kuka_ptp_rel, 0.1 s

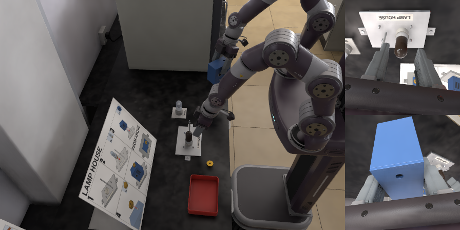R joints 13 -19 44 114 34 32 -81, 369 -193 210, 28 24 -93, -64 77 0, 58. L joints -12 11 37 105 -1 10 1, 448 104 125, 30 -6 -95, 21 98 0, 44. Torso joints 718. Base. Camera 438 856 1047, 10 -66 -74, -99 -10 -4

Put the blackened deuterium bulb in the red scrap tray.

R: PTP_REL {A1 0.01, A2 -0.08, A3 0.00, A4 0.07, A5 0.01, A6 0.00, A7 -0.02}
R: GRIP(47.7)
L: PTP_REL {A1 0.00, A2 2.23, A3 -0.02, A4 -2.02, A5 -0.01, A6 -0.21, A7 0.00}
